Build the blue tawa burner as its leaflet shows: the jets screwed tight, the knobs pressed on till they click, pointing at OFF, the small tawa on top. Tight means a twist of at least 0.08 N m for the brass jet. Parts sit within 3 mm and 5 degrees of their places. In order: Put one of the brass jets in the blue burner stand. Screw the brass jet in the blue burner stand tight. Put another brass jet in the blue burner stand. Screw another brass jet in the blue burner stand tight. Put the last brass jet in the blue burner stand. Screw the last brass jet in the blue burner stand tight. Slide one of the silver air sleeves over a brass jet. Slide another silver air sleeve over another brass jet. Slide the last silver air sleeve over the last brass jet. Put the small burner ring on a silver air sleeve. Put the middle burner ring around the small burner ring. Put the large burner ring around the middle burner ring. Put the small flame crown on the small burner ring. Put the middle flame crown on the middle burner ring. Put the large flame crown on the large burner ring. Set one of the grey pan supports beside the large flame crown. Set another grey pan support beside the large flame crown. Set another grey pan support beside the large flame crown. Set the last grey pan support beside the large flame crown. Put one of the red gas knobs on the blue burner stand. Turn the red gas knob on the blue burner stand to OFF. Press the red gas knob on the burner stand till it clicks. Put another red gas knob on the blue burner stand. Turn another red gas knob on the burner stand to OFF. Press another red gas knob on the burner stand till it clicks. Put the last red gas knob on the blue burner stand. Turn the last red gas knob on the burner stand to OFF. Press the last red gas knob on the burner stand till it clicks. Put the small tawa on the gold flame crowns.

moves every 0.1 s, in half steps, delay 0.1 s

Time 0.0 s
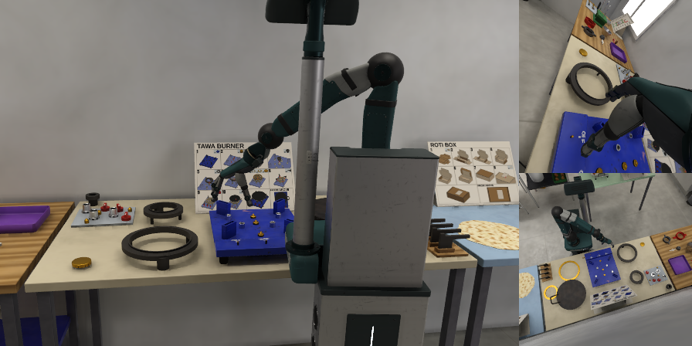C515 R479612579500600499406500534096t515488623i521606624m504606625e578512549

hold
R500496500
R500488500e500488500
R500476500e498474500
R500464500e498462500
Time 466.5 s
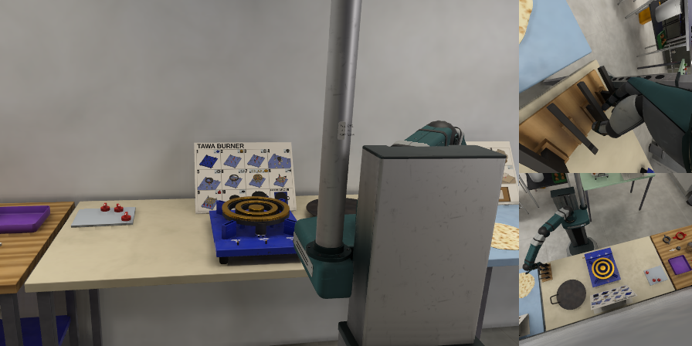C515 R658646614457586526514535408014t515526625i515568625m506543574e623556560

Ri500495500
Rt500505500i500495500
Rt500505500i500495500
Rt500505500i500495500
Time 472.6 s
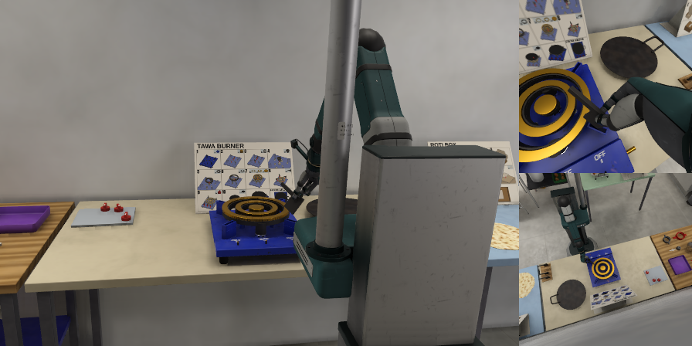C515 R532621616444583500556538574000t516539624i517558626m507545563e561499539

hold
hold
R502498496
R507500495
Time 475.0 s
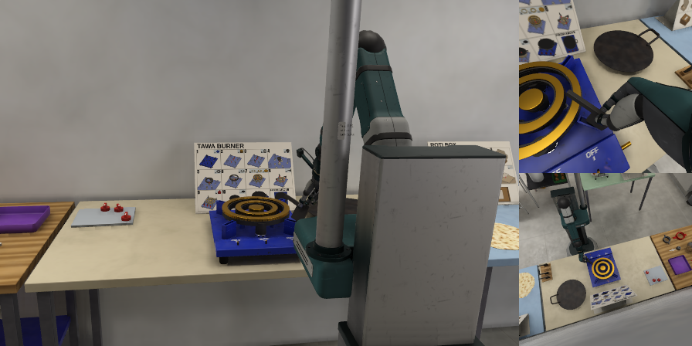C515 R537626612444583502558538573000t516539624i517558626m507545563e562500540

R491502507502498500500
R489502507
R489502507500498500500
R491502505
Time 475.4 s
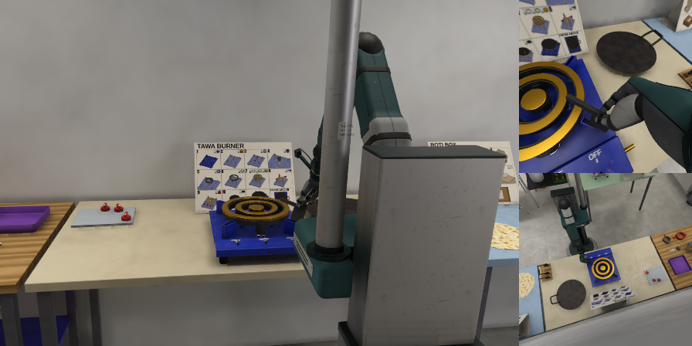C515 R535626613444583501557537573000t516539624i517558626m507545563e561501541

hold
R498500500
hold
hold
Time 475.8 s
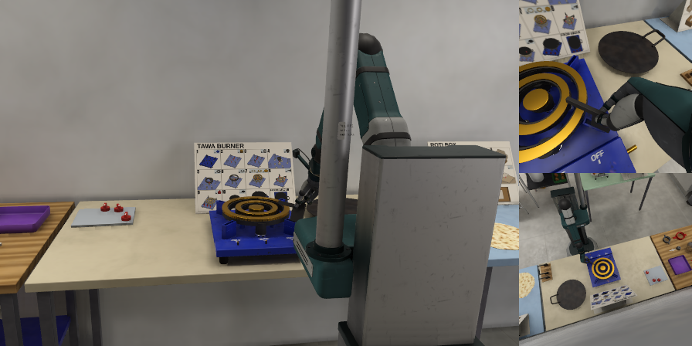C515 R534626614444583501556538574000t516539624i517558626m507545563e561501541

R496500502
R492500503500498500500
R491498505
R491498505
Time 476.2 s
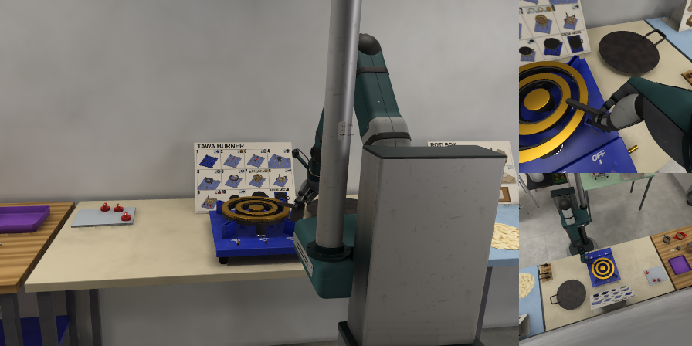C515 R533627614444583500556538574000t516539624i517558626m507545563e561501542

R491500505
R493502507500498500500
R497502510
R499500510
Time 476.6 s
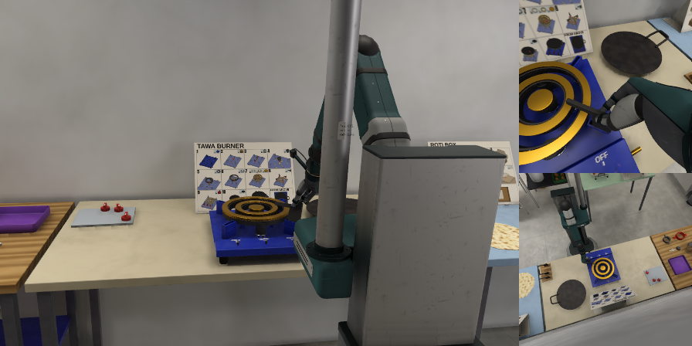C515 R532627616444583500555538574000t516539624i517558626m507545563e560502543

R499500508
R495502508
R493502505
R494502503
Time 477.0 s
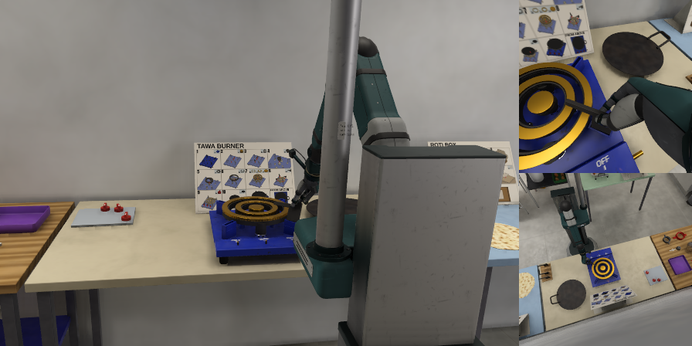C515 R531627617444583500555538574000t516539624i517558626m507545563e560503544

R494502499502498500500
R494504495
R495506491
R493508489
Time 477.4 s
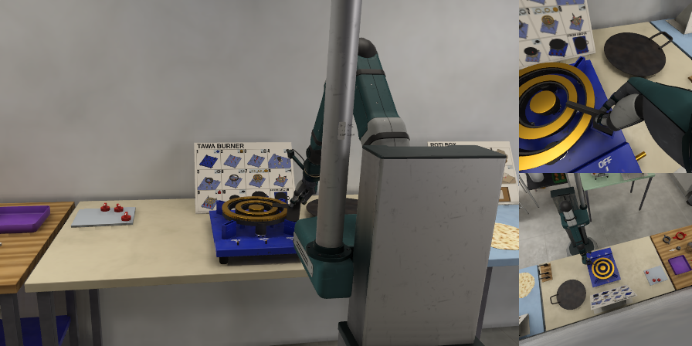C515 R530628617444583500554537575000t516539624i517558626m507545563e559503544

R493508489498498500500
R493510489
R493510489500498500500
R495508489
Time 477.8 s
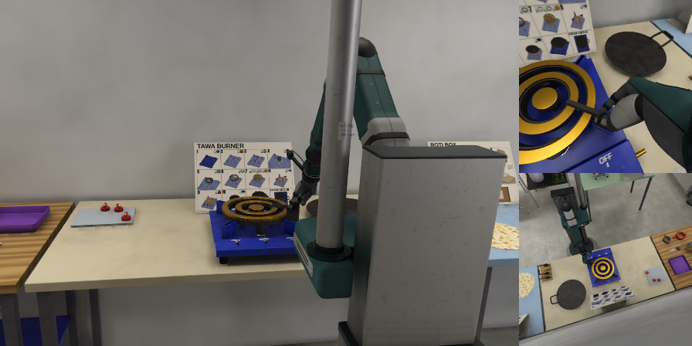C515 R529629616444583499554537576000t516537625i517556625m507545563e558503544

R499506490
R503504490
R503502490
R503504490
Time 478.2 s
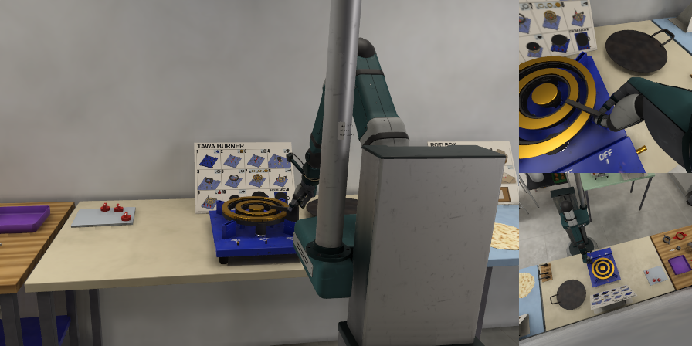C515 R529630614444583499553537576000t515537625i517556625m507545563e558503544

R501506494
R498508498
R498506498
hold
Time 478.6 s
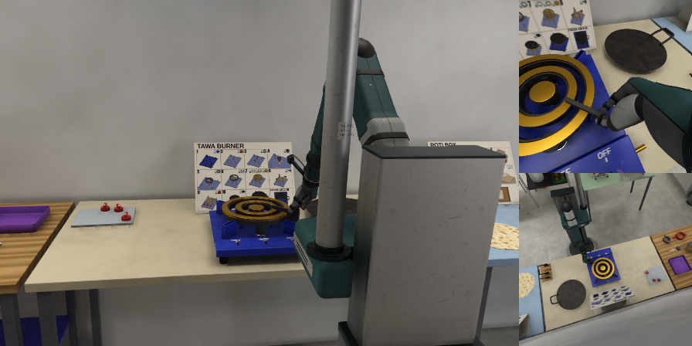C515 R529631613444583499553537576000t515537625i517556625m507545563e558504544

hold
R500498500500500500500
Rt503511496
hold
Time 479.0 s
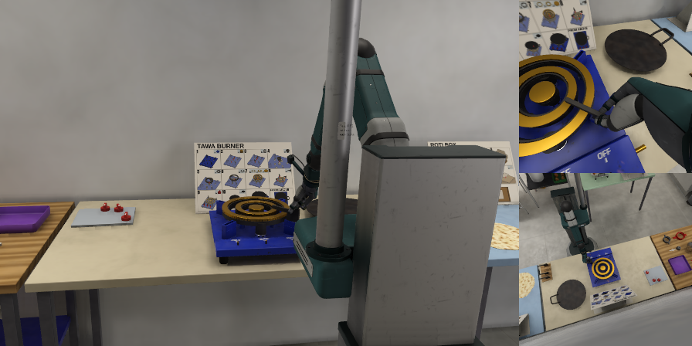C515 R530631613444583500553537576000t515537625i517556625m507545563e558504544

hold
R500498500
hold
hold
hold
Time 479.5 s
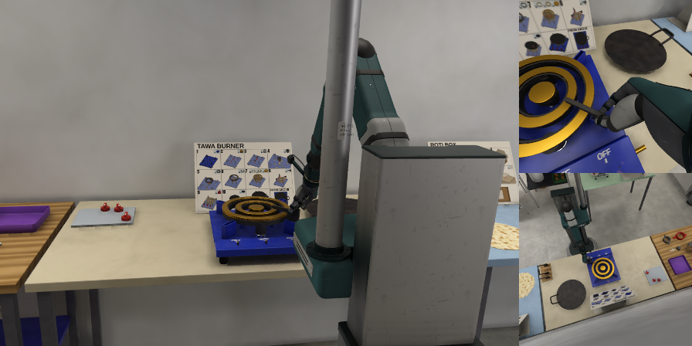C515 R530631613444583500553537576000t515536625i516556625m507545563e559504544

Rt503511497i500491497
R500500498t502505499i500496499
Rt500499500i501500500
Rt500498500i501502500
Rt500496500i500504500
Rt500489500i499512500m500499503
Ri498511500m500500504
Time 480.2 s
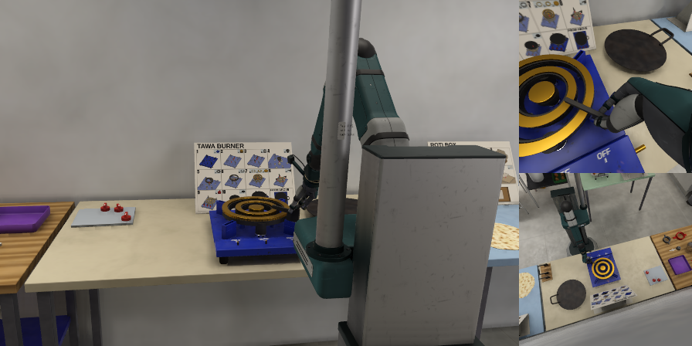C515 R530631613444583500553537576003t515534625i517559625m507545563e559504544

Rt500493500i499507500m500497506
Rt500498499i499502500m500499507
Rm500500506
hold
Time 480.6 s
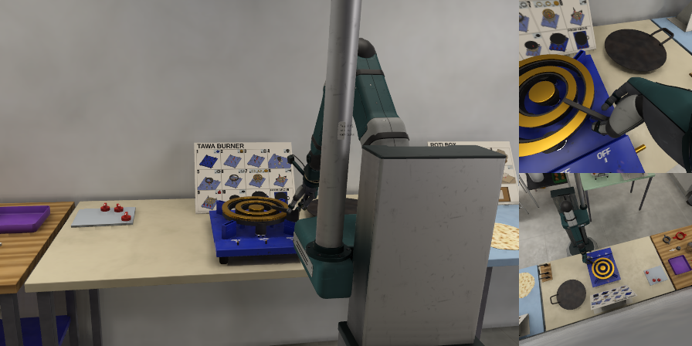C515 R530631613444583500553537576016t515524625i516569625m507542569e559504544

R502474498498502500500m500500502
R508436497496504500500m500500502
R531430495492512501500
R557452492488524503500
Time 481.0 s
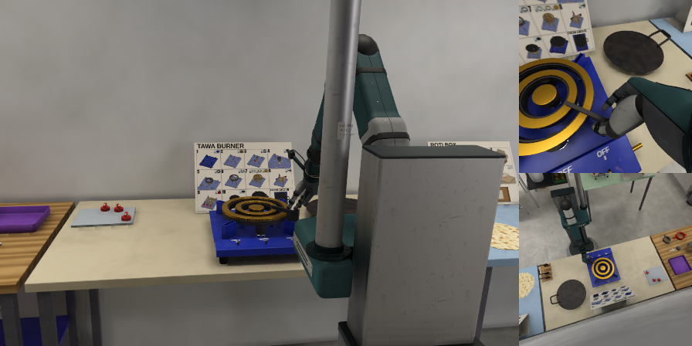C515 R531622613444583500555538574016t515524624i515569626m507543574e562498537

R573478494484530502500
R579492494482532502500
R581500493484532502500
R581500493484532502500
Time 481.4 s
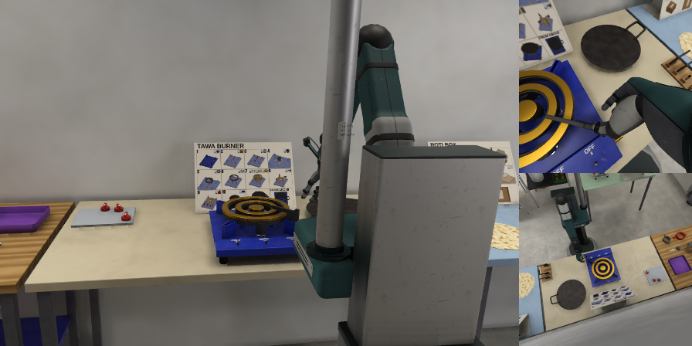C515 R544618611442581502567546558017t515524624i515569626m507543574e566496534

R581500493484532502500
R579500494484534502500
R579502494485534504500
R579502492486532502500
